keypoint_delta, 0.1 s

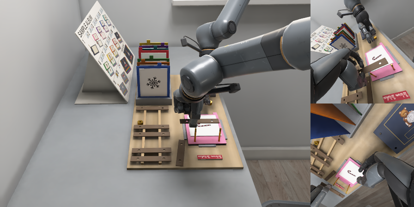R 155 508 855, -2 30 -96, -3 95 30, 14, tips 17 32 124, 25 62 125, 6 62 125, -13 41 63. L 91 500 710, 0 100 0, 19 0 -98, 6, tips 17 -30 108, 25 -60 109, 6 -45 64, -14 -43 57. Base. Camera 582, -1 53 85, 100 1 0

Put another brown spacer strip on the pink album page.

R499473508500509502500497499t500502500i500497500m500498500r500499503 L524510503500500507503500495t502488495i499511494m500500500r500500500 B500500500
